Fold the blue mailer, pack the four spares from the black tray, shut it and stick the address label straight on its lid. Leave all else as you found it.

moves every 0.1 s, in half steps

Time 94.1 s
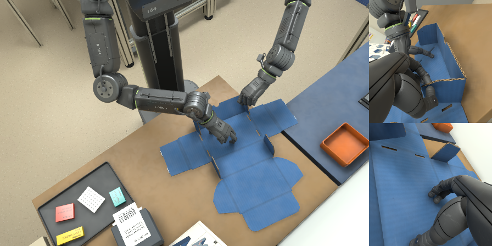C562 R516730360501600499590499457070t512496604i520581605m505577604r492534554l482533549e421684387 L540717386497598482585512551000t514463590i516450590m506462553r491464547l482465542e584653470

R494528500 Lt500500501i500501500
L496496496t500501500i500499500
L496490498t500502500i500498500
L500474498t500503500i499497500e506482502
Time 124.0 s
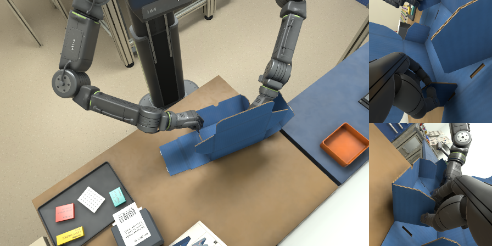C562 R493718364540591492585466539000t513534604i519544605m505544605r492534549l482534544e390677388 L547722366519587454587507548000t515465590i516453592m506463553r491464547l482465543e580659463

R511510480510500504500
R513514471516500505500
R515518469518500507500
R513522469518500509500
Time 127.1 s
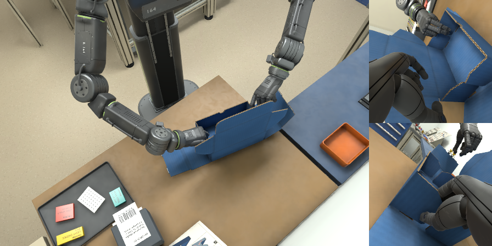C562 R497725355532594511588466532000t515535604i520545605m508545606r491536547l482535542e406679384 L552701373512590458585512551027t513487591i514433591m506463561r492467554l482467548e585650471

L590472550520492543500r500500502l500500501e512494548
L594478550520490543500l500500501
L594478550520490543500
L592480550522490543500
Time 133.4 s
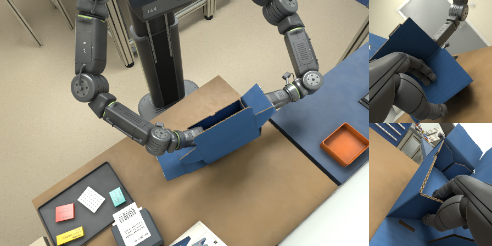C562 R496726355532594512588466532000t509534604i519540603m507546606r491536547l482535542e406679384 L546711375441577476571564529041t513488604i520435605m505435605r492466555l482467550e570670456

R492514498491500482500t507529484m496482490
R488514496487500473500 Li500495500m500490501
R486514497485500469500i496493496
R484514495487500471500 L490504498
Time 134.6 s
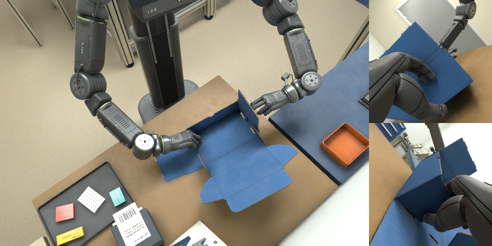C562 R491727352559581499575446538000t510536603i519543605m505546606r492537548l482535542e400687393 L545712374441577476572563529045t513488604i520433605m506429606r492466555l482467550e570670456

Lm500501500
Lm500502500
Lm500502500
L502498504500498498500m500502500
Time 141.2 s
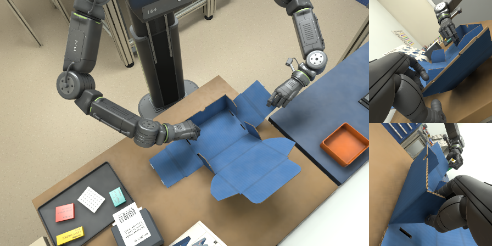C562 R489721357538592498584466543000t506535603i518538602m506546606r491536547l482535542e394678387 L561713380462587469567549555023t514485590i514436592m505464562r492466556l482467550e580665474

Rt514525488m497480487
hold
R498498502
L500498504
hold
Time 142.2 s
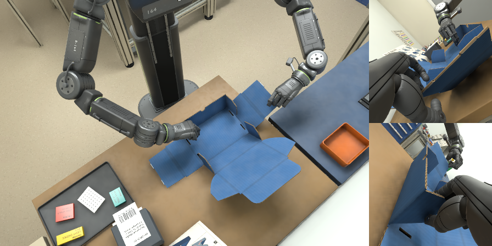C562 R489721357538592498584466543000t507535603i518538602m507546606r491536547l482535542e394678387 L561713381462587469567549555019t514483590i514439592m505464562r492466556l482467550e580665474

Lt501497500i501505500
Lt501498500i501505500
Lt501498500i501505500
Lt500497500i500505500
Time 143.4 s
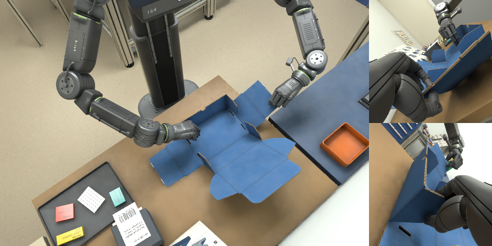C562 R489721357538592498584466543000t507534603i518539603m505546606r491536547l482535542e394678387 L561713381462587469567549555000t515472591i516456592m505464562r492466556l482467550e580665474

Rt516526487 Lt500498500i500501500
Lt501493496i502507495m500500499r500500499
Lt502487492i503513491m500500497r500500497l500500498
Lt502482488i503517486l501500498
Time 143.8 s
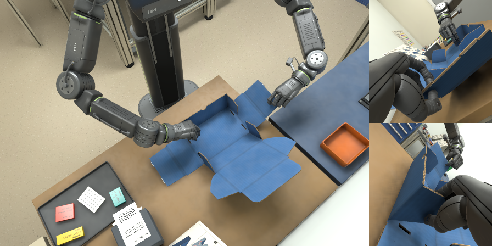C562 R489721357538592498584466543000t508534603i518539603m505546606r491536547l482535542e394678387 L561713381462587469567550555000t515470590i517457591m505464561r492466554l482467549e580665474

Lt502484490m500500497
Lt502483490i503516487m500500497r500500498l501499498
Lr500500498
L498498502500500500500m500500497r500500498l500500498
Lt503483490r500500498l500500498
hold
R498500502500502498500 L500500498498502500500m500500497r500500498l500500498
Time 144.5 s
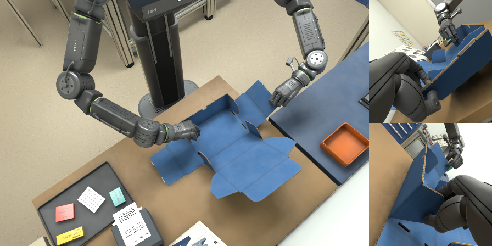C562 R489721357538592498584466543000t508534603i518540603m505546606r491536547l482535542e394678387 L561713381461587469567550555000t514469590i516458591m505462558r492466550l482466545e580665474

R500502504498504498500 L502500494498504498500
R502504504496506496500 L505500486496506496500
R504508506494508496500 L507500480494508494500m500500498r500499499l500499499
R506510506492512494500 L513502475492512494500
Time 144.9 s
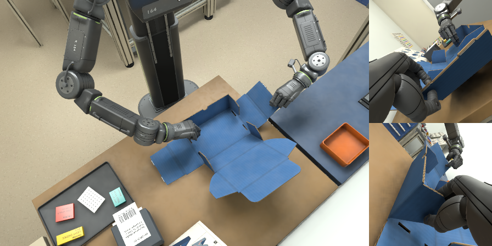C562 R490721357540592495585466541000t508534603i518540603m505546606r491536547l482535542e393679388 L562713379461587468570550551000t514470590i516458591m505461556r492466549l482466544e579665471

R506512508490514494500e488504510 L513502471490514494500
R506510508490514494500e488504510 L513502473490512494500
R506508506492512494500e490504508 L511502478492510494500m500500498r499499499
R504506506 L507500486494508494500
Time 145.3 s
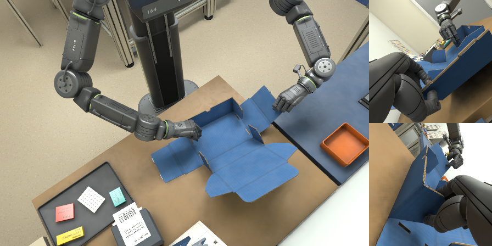C562 R491723357541590487587466536000t508534603i518539603m505546606r491536547l482535542e391679390 L564713374461586466574551543000t514470590i516458591m505461555r492465548l482465543e576666463

L504500492
R500502504498502498500
hold
hold
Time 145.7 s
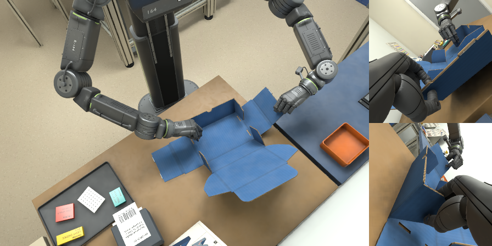C562 R491723358542589484587465535000t508534603i518539603m505546606r491536547l482535542e390680391 L565713373462586466576550541000t514469590i516458591m505460553r491465547l482465543e575666461

Rm498479485
Rt511519492i498489494m499484490 Lm500502499r500499499
Rt503506499i499497499m500495498
Rt500499500i500501500m500501500
Rt501499500i501501500m500501500
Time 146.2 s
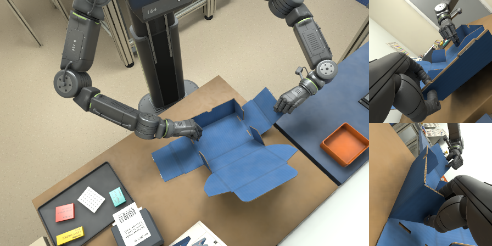C562 R491723358542589484587465535000t507533604i518541604m506547607r491536547l482535542e390680391 L565713373462586466576550541000t514469590i516458592m505462552r491464547l482465543e575666461

R500498500t501498500i501502500m500502500
Rt501498500i500502500m500502500
Rt502494500i500507500m500507499r500500501l500500501
Rt504487500i501514501m500512498r500498503l500499504
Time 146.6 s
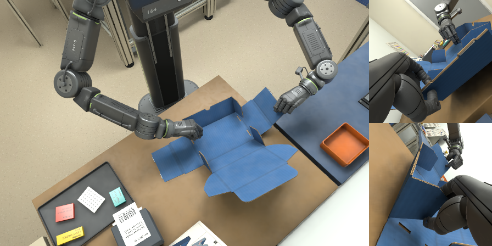C562 R491723358542589484587465535004t507530604i519544604m505550606r491536547l482535542e390680391 L565713373462586466576550541000t514469590i516458592m505462552r491464547l482465543e575666461

Rt504483501i501519502m500515499r500498506
Rt504481501i501522502m500516500r500499503l501499505
Rt502482501i500521501m500517500
Rt501483500i500518500m500516500r500500502l501499503
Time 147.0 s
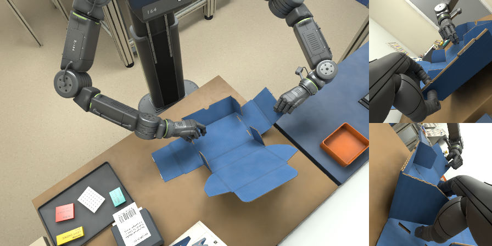C562 R491723358542589484587465535045t512510605i520568606m505569606r491535552l482533548e390680390 L565713373462586466576550541000t514469590i516458592m505462552r491464547l482465543e575666461

Rl500499502
hold
Rr500500502l500500501
Ri500501500
hold
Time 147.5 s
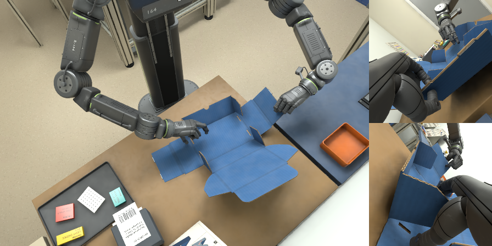C562 R491723358542589484587465535068t512499604i520579606m506579605r492534555l482533550e390680391 L565713373462586466576550541000t514469590i516458592m505462552r491464547l482465543e575666461

R498498502r500499501
R498492502
R498476502
R500460500
R500448500
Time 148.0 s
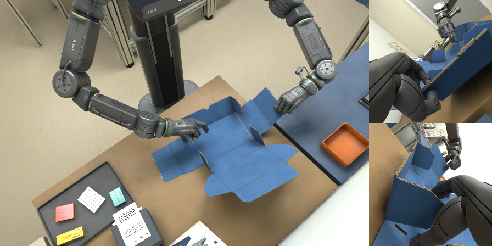C562 R491720358542589484587465535068t512499604i520580606m506579605r492533556l482533550e389679390 L565713373462586466576550541000t514469590i516458592m505462552r491464547l482465543e575666461

R502444500502502502500
R508444500504510506500
R514452501508518510500
R520466501513526513500
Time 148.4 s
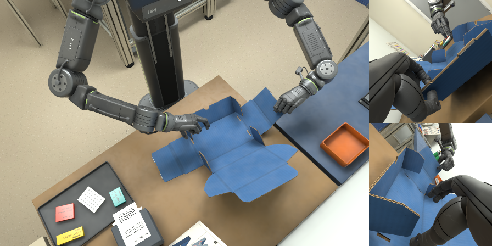C562 R492712357539591484589467531068t512499604i520580606m506579605r492533556l482533550e388675387 L565713373462586466576550541000t514469590i516458592m505462552r491464547l482465543e575666461

R524482503515532517500
R528494503517538519500
R528496503517540519500
R528500503517540519500
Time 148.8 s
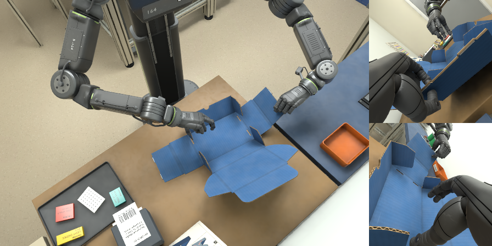C562 R496710358527595486596475510068t512499604i520580606m506579605r492533556l482533550e392674384 L565713373462586466576550541000t514469590i516458592m505462552r491464547l482465543e575666461

R528498503517540519500
R528500503517540519500
R528498503515540519500
R528498501515540519500
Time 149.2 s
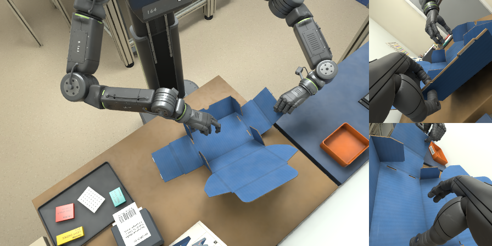C562 R500711358513599492598486486068t512499604i520580606m505579605r492533556l482533550e400676383 L565713373462586466576550541000t514469590i516458592m505462552r491464547l482465543e575666461

R528502503515538519500 Lt504483490
R526520501515534517500
R522540501511528516500
R516560499506518510500
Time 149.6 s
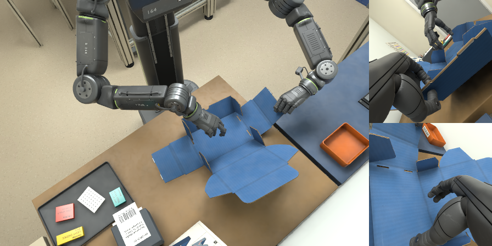C562 R505713358502600498594498466068t512499604i520580606m505579605r492533556l482533550e409678383 L565713373462586466576550541000t515469590i516458592m505462552r491464547l482465543e576666461

R510572500
R506572500
R502566500e510514512
R502554500
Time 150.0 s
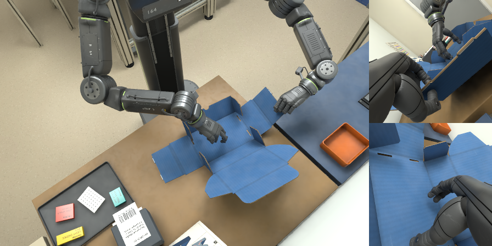C562 R506725358500600500593500463068t512499604i520580606m506579605r492533556l482533550e412682385 L565713373462586466576550541000t515469590i516458592m505462552r491464547l482465543e576666461

R500546500
R498538500
R498530502
R496526502
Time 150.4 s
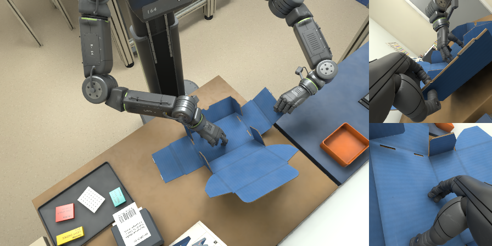C562 R507730357501600499593499463068t512498604i520580606m505579605r492533556l482533550e413683386 L565713373462586466576550541000t515469590i516458592m505462552r491464547l482465543e575666461

Rt501501500
hold
Rm500502501
Rt502502501
hold
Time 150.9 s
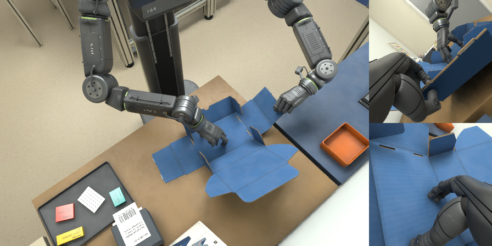C562 R507730357501600499593499463068t512497604i520579606m505578604r492533556l482533550e413683386 L565713373462586466576550541000t515469590i516458592m505462552r491464547l482465543e575666460

Rt502503501m500503502 L492496496506498494500
L482490495515494483500
Rm500504502 L474488491523492473500
Rt502504501i501501499 L470494489529490467500e522458503
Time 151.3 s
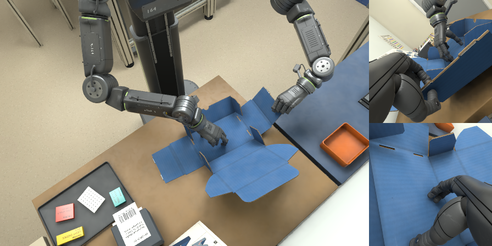C562 R507730357501600499593499463068t512497604i520579606m505578605r492533556l482533550e413683386 L563712373471592472579539547000t515469590i516458592m505462552r491464547l482465543e577664462

L467504487528490463500e518454491
Rt503505501i501502499m499505502 L469516487528488461500
Ri500501500m499506502 L469524487528490459500
Rt503506501i499500501 L469532487524492461500
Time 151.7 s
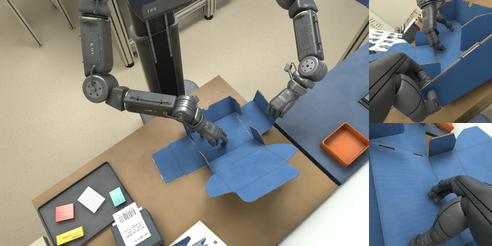C562 R507730357501600498593499463069t512497604i521580605m505578605r492533556l482533550e413683386 L559714371494599486582513556000t514470590i516459592m505462552r491464547l482465543e579657459

Rm499507502 L471532487521494465500
Rt504506501 L471532487517496469500
Rt504507501m499507502 L476528489513498475500
Rm499508502 L478522491509500482500
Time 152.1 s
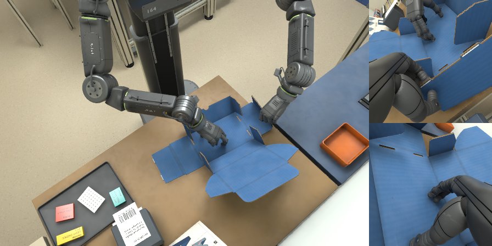C562 R507730358501600498593499463069t512498604i520580606m505578605r492533556l482533550e413683386 L556719370510599496582494558000t514470590i516459592m505462552r491464547l482465543e577654454

L484516493
Rt504507501m499508502 Lt506482489
L498498500498500504500
Rm499509502 L512482508493500516500
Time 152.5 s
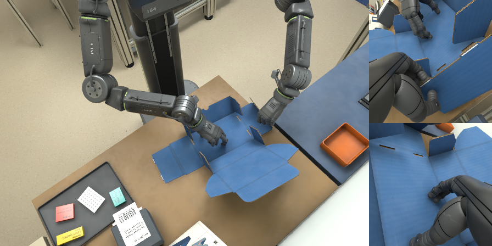C562 R507730358501600498593498463068t512498604i520580606m506578605r492533556l482533550e413683386 L556720369513599497582491557000t514470590i516458592m505462552r491464547l482465543e576653452

Rt505508500m499509501 L525472515487498527500
L535470519483498535500
L535474519481500535500
Rm498509501 L531480517483500531500
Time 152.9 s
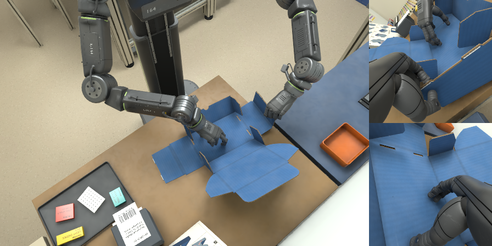C562 R507730358501600498593499463068t512499604i520580606m506580605r492533556l482533550e413683386 L560715372495599488581511557000t514470591i516459592m505462552r491464547l482465543e579655458

Rt505507501 L520488511489500522500
L512494506
Le502498506
hold
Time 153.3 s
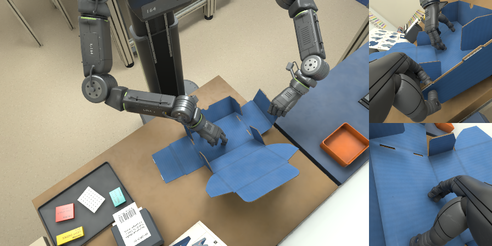C562 R507730358501600499593499463068t512499604i520580606m506580605r492533556l482533550e413683386 L561714373488598484580519557000t515470591i516459592m505462552r491464547l482465543e579657461

hold
Rt505507502m497509502
hold
Rm497509501 Lt504487492i503511491
Lt501496498i501504498
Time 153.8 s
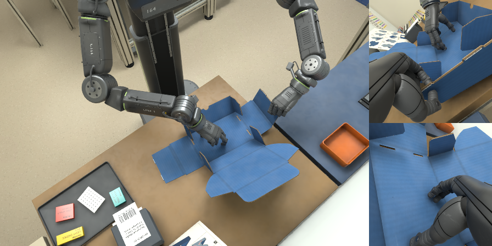C562 R507730358501600498593498463068t512499605i520580606m506579606r492533556l482533550e413683386 L562714373488598484580519557000t515470591i516458592m505462552r491464547l482465543e580657461

Rt503505501m498504501 Lt500501500i500499500
Rt502511501i500496501m499496500r500501498l500500499 Lt500502500
Rt501519501i500492501m500492500r500500497l501500498 L500502500t500502500i499498501
Rt502523500i500490501m500490500 Lt500503500i499498501
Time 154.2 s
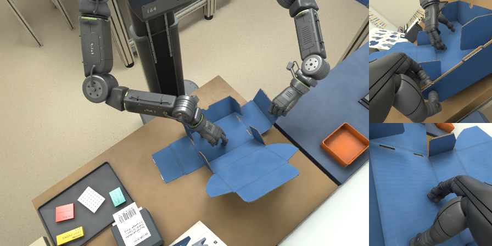C562 R507730358501600499593499463067t512498605i520578606m505578605r492534554l482533549e413683386 L562714373488598485580519557000t514472591i516457592m505462552r491464547l482465543e580657461

Rr500500498l501500498 Lt500506500i499492500m500501502r500500501l500500501
Rt502522500i499492500r500500498l500500498 Lt499510501i498486499m500502503r500501503
Rr500500498 Lt499514500i498482499m500501506l500502504
Rt501518500i499493500m500495500r500500498l500500498 Lt499509500m500500505r500502505l500501503
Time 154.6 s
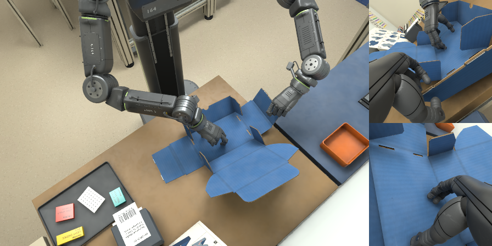C562 R507730357500600499593499463063t512500605i520577606m505575605r492534551l482533547e414683386 L562714373488598485580519557018t514483591i514441592m505464557r491465550l482466545e580657461

Rt501513500i500496500m500498500r500500498 Lt499504499m500500505r500500504l501502503
Rt501509500i500498500m500500501r500500498l501501498 Lt500499499m500499504r500500503l501501503
Rt501506500i500499500m500501500r500501498 L500498498m500500503r500500503
Rt501504500m500502500l500501499 L502486500r500500502
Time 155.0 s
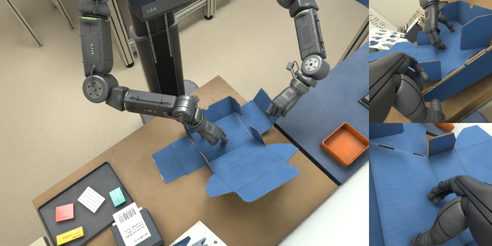C562 R507730357500600499593499463063t512500604i520577605m506575604r492534549l483534545e414683386 L562714373488598485580519557022t513484590i514437592m505464561r491466554l482468549e580657461

Rt501503501i500501500m500502501r500502500 L504474500m500500501l500500501
Rt501502501m500503501r500501501l500500501 L506464502r500500501
Rr500500502l500500502 L502460500498500498500
Rt501501500r500499503l500499503 L489458486496498492500r500501501
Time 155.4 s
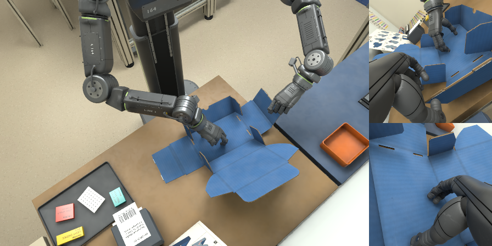C562 R507730357500600499593500463063t512500605i520577605m506575605r492535550l482534546e414683386 L563708373489598484580519557021t514484590i514437592m505464562r491466555l482468549e581655462

L471460469491498484500
Rt501500500i500502500m500504501r500500502 L446470450487498477500e497474474
Rr500500502l500500501 L429480435483496469500e490472458
Rl500500501 L419490425481496465500e484468447
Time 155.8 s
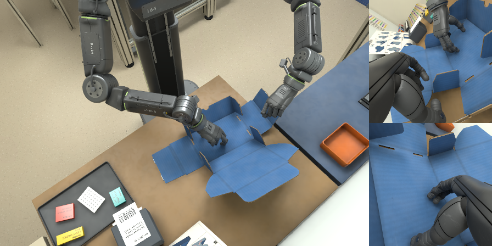C562 R507730357500600499593499463063t512500604i520577606m506575605r492534553l482533548e414683386 L555703365502597477581512557021t514484590i514437592m505464562r491466556l482468549e581651459

L421492429481496465500e480474445
L442494448485498475500e482482457
Rl500500501
hold
